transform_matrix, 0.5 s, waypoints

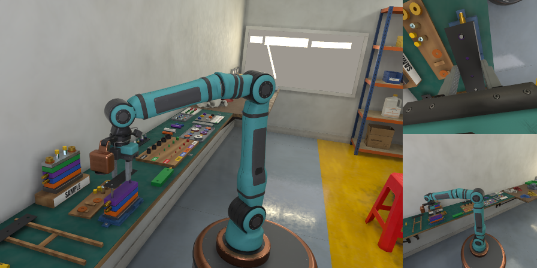R 592 227 941, 0 0 -100, -92 39 0, 43. Base. Camera 435 1218 1442, -11 -94 -32, -99 9 6
matrix: -0.391 -0.920 -0.004 0.592 -0.920 0.391 0.001 0.227 0.001 0.004 -1.000 0.941; gripper: 0.043
base: 0.000 0.000 0.000

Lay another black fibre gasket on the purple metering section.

matrix: -0.391 -0.920 -0.004 0.592 -0.920 0.391 -0.004 0.227 0.005 0.002 -1.000 0.926; gripper: 0.038
